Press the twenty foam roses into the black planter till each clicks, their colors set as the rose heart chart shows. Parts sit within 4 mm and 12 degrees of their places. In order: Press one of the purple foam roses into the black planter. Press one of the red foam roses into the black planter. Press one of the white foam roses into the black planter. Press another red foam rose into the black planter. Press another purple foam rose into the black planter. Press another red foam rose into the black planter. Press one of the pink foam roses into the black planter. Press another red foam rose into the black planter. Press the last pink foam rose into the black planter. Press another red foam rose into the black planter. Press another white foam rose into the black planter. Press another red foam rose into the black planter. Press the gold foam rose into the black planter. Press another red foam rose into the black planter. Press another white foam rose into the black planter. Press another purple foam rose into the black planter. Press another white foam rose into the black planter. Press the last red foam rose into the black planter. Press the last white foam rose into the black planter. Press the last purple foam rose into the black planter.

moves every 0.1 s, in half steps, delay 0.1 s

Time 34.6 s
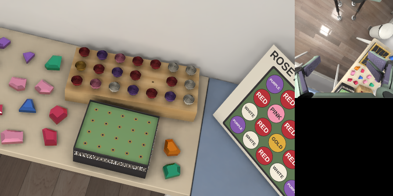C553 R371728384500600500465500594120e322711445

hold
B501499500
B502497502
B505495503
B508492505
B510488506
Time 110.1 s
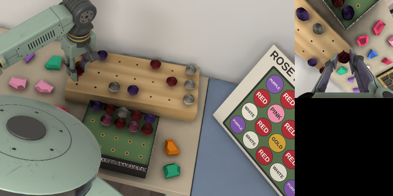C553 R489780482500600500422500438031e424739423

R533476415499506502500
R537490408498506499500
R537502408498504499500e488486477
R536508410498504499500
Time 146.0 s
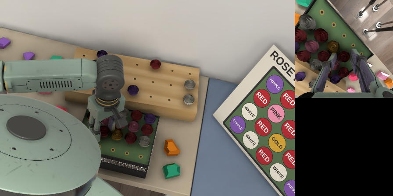C553 R511786437500600500417500444042e423737420

R503440530500498500500
R509456556498496499500
R513476577500496500500
R513492589500496500500e532492528
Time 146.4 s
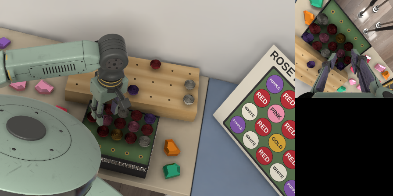C553 R512775445500600500418500442042e426733421

R513498593500496500500
R513500593502496501500
R514504596502496501500
R515508594503496499500
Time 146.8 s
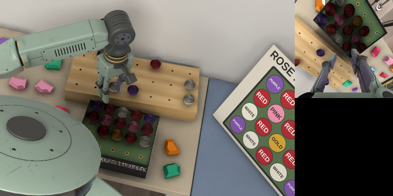C553 R515774464500600499420499440042e433732428

R513518586503496499500
R509538563503496499500
R506556541502496501500
R503552518
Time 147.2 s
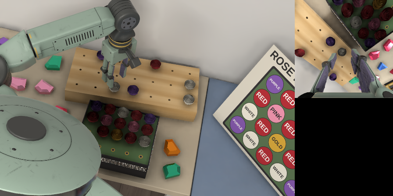C553 R518780479500600499422499438042e440735435

R500534507503498499500
R500516500
hold
R500500500
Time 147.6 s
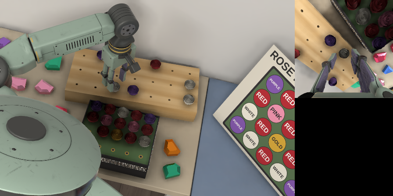C553 R518786481500600500422500437042e440738436

hold
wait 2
R500516500
R501532498
R500536500
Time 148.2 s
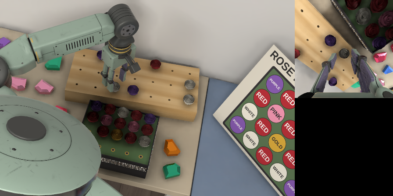C553 R518787481500600500422500437042e440739436

R500526500500500500481
R500516500
hold
R500502500
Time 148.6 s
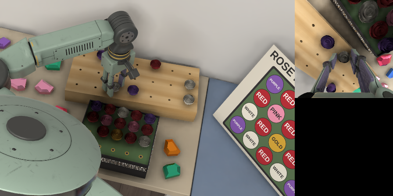C553 R518793481500600500422500437036e439741437

hold
hold
hold
R500496500
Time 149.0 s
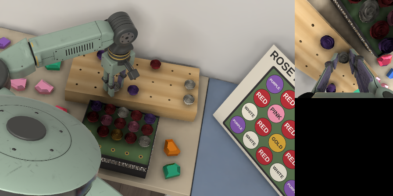C553 R518793481500600500422500437031e439742437

R500488500
R500464500
R498442499
R497426494500502500500
